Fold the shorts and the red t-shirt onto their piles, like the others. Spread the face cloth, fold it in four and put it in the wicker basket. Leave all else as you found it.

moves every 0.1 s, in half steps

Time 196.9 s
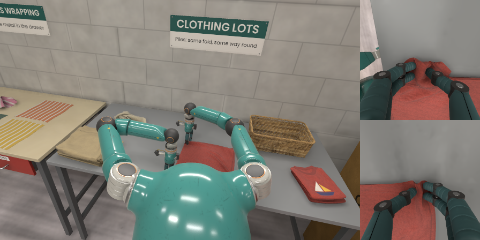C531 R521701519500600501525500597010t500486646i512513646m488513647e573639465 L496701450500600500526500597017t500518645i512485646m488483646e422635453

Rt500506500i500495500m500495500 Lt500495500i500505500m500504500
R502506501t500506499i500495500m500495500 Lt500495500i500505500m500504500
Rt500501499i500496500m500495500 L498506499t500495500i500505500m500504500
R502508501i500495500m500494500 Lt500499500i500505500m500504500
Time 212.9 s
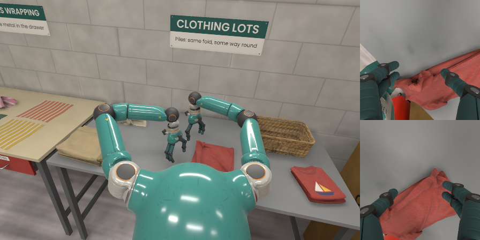C531 R529679505508600496573497568087t500447646i512551647m488551647e584626463 L505681462516598494566493575081t500550645i512452646m488452647e423617449

R480512500497470492500 L505516502496474494500
R481516498495470491500 L505518502495474496500e496500498
R486524498494470489500 L508524502494476495500
R487530499492472488500 L510528502494478493500
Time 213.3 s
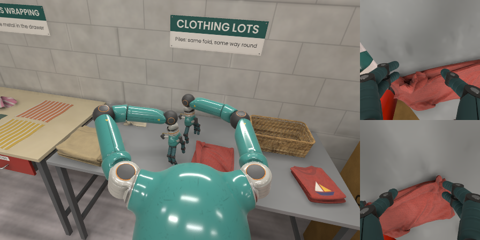C531 R526682505516599495555495583087t500447646i512551647m488551647e576628464 L507686462522597494550494587081t500550645i512452646m488452647e422619449

R487540499492472490500 L511532501494478493500
R488546497492472490500 L511534501493478492500
R491546496492472490500 L515534500492478494500
R494542495492474490500 L521532498494480495500
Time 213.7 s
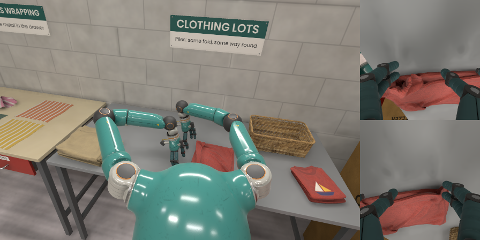C531 R523692504526596493536497593087t500447646i512551647m488551647e568633464 L510693463528596493534497594081t500550645i512452646m488452647e422623451

R504534495494482493500 L526526496495486496500
R516524494497490497500 L528520495
R522516495 L529512494498498499500
R524512496 L525508494
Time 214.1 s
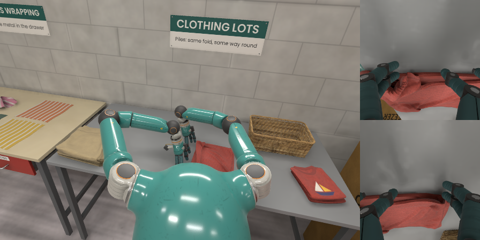C531 R526698503530595493527498596087t500447646i512551647m488551647e569635464 L516698461530595492528499596081t500550645i512452646m488452647e426626453

R515506496 L512504497
L503500499
hold
hold
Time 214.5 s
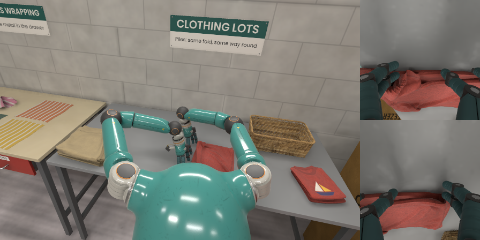C531 R528698503530595493527498596087t500447646i512551647m488551647e572636465 L517698461530595492527499596081t500550645i512452646m488452647e428626454

R504500500 L505500498502500501500
R512500499499500502500 L512500497
R520500496500500504500 L518500495501500503500
R523500493 L522500495500500504500
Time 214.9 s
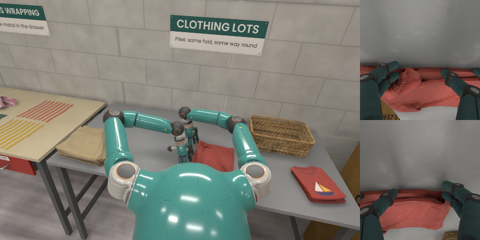C531 R531698502528596493527499596087t500447646i512551647m488551647e575635465 L520698460529596493527499596081t500550645i512452646m488452647e430626455

R523500493501500503500 L524500496500500504500
R522500495500500504500 L524500496501500503500
R524500496500500504500 L523498493503500503500
R525500494500500504500 L523498493502500505500
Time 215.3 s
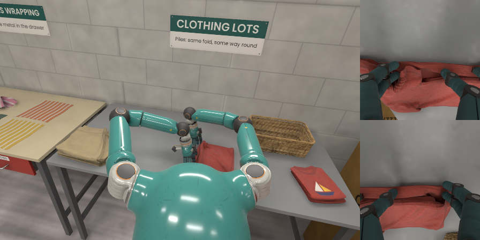C531 R536698501526596494527499596087t500447646i512551647m488551647e582635464 L525698459526596494528499596081t500550645i512452646m488452647e437625457

R525500494502500505500 L525500494500500504500
R523500493 L524500496500500504500e535490505
R523500493501500503500 L524500496
R523500493500500504500 L523500493501500503500
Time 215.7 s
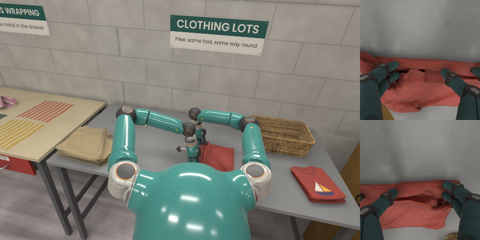C531 R541698499523597495527499596087t500447646i512551647m488551647e590634463 L531698458523597494527499596081t500550645i512452646m488452647e444623458

R522500495 L520500494501500503500
R519500498501500503500 L517498497501500503500
R512500497501500503500 L512500497501500503500
R510500498 L510500498
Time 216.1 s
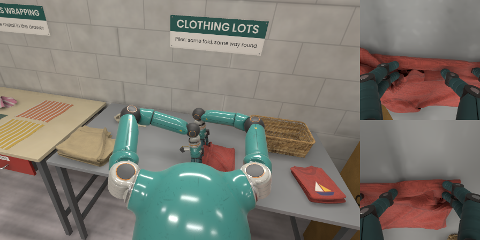C531 R545698499521598495527499596087t500447646i512551647m488551647e595634462 L534698457521598495528499596081t500550645i512452646m488452647e449623458

hold
hold
hold
hold
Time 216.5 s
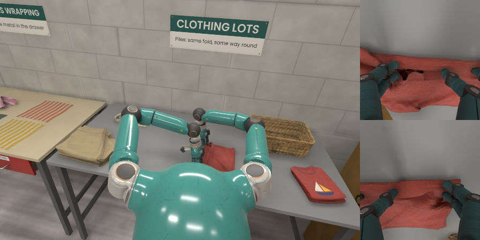C531 R545698499521598495527499596087t500447646i512551647m488551647e596634461 L534698457521598495528499596081t500550645i512452646m488452647e450623459

Rt500501500
hold
R500496500t500506500i500496500m500496500 L500498500t500494500i500505500m500504500
R495480502501504503500t500512500i500489500m500488500 L497480501501504503500t500486500i500512500m500512500
R488460501503508508500i500489500e501478498 L493460501504508506500t500487500i500512500m500512500
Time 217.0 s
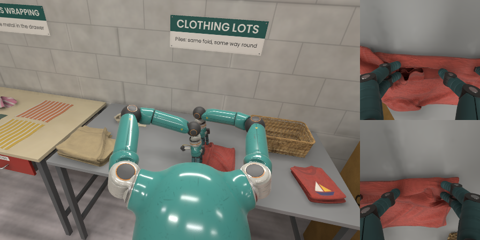C531 R544695499519598495529499596074t500455646i512546647m488545647e596633461 L534695457519598495530499596067t500542646i512458646m488458647e450622458

R488446503505514509500t500508500i500489500m500488500e508468493 L486446502505512509500i500512500m500512500
R491444505505518509500t500504500i500488500m500488500 L480440506504518511500t500489500i500512500m500512500
R498454508505522509500t500503500i500488500m500489500 L475448515504524511500t500496500i500503500m500503500
R505468513503526508500t500509500i500495500m500495500 L472462522503530508500t500484497i500511498m500511498
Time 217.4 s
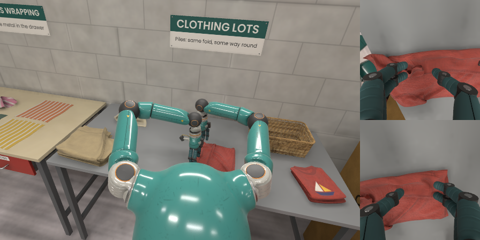C531 R543684500512599497543498590055t500461646i512533647m488532647e597627460 L529683459511599496544498590047t500532646i512468647m488468647e449615456

R511476518503526508500t500510500i500495500m500495500 L469470530504530506500t500495500i500505500m500505500
R515480520504526506500t500510498i500492498m500492498 L467472538504530506500t500491498i500507499m500507499
R517482521503526503500t500502500i500497500m500498500 L465474543504530506500t500502501i500501501m500501501
R518484524502526505500t500507499i500495499m500495499 L462478549504530506500
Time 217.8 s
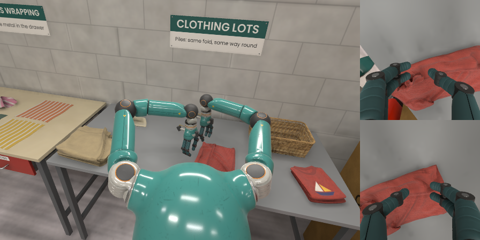C531 R546680504507600497560498580040t500470645i512527646m488527646e599626459 L521677468506600497564498577033t500525644i512474646m488474646e445614455

R518486524504526506500t500500501i500502501m500502501 L461482552504530506500
R517488521504526506500 L460486554504530506500
R513490519504526506500 L458490553504532506500
R510492518504526506500t500498500 L456492553504532506500
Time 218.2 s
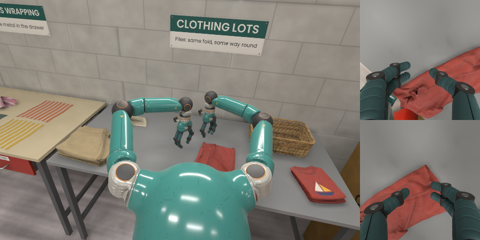C531 R549677509501600499575500566041t500471646i512528647m488528647e602625458 L512674479502600498580500560036t500527645i512474647m488473647e441615455

R505492513503528503500 L455496550503528503500
R501492512502530501500 L456500548501528503500
R493492510500530500500 L454500547501528503500
R490494508500530500500 L452500546502526501500
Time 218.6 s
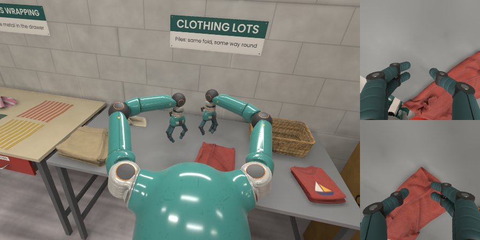C531 R549676512500600499588501547042t500470645i512529647m488528647e601625458 L502674490500600499591501542036t500527645i512474647m488473647e437617455

R485494509500530500500 L450500547502526501500
R479494508500530500500 L447500548500526500500
R476496509501532498500 L446500550500526500500
R474498508501530498500 L447500548500526500500
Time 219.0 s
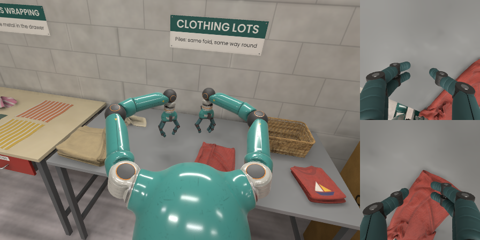C531 R544675513500600500597500525042t500470645i512529647m488528647e596624460 L491674501500600499597500523036t500527645i512474647m488473647e433620454

R475498506500526500500 L451500544500524500500
R477498503502524501500 L458500538502520501500
R482498501502518501500 L468500527502514501500
R487498500500512500500 L478500519500510500500
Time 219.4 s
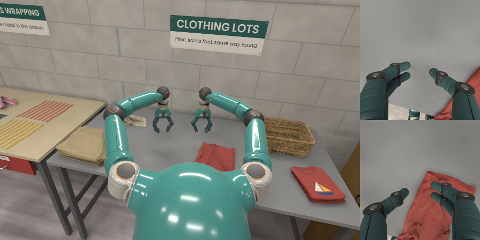C531 R539674514500600500600500510042t500470645i512529647m488528647e592624461 L482674508500600500600500510036t500527645i512474647m488473647e431622454

R493500501 L489500510500506500500
hold
L500500500
R500500500
B500500499
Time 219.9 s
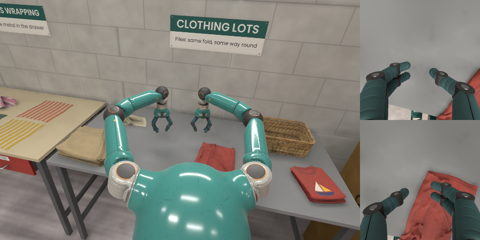C531 R539674514500600500600500508042t500470645i512529647m488528647e591624461 L481674509500600500600500508036t500527645i512474647m488473647e431622454

B500499490
B500497474
B501495458
B502493445
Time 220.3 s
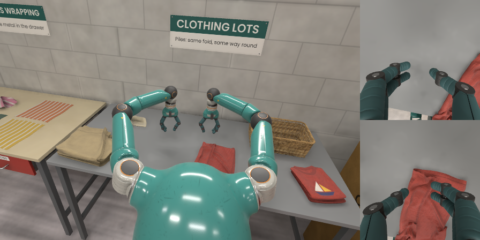C531 R555674512500600500600500499042t500470645i512529647m488528647e599624456 L497674512500600500600500499036t500527645i512474647m488473647e439622460

B502493438
B502493438
B501494444
B501495455
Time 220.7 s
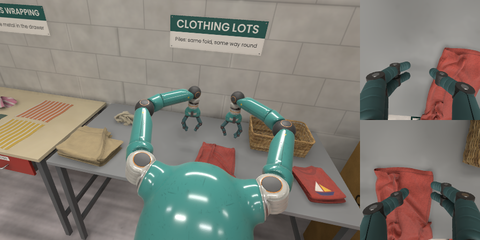C531 R585674503500600500598500481042t500470645i512529647m488528647e619624440 L528674514500600500598500481036t500527645i512474647m488473647e463622473

B501496470
B500498487
hold
hold
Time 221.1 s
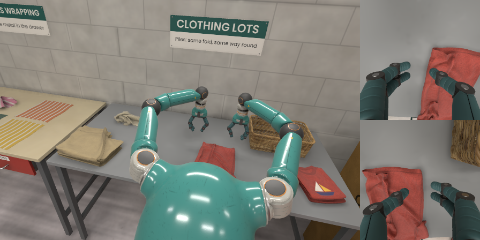C531 R591674500500600500597500477042t500470645i512529647m488529647e624624434 L534674513500600500597500477036t500527645i512474647m488473647e470622476

hold
hold
hold
hold
hold
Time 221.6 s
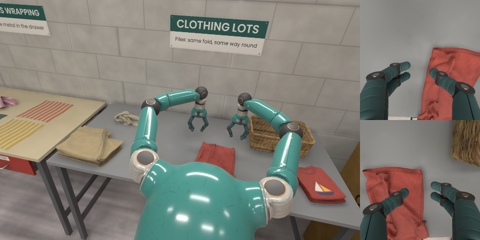C531 R591674500500600500597500477042t500470645i512529647m488529647e624624434 L534674513500600500597500477036t500527645i512474647m488473647e470622476

R500502500500494500500t500505500i500495500m500495500 L495498498499494497500t500509500i500492500m500492500
R499502502500486500500 L489494495499488493500
R498504504500478500500t500505500 L484492493498482490500m500493500
R497504503500472500500t500504499i500496499m500496499 L480490491497478488500t500503500
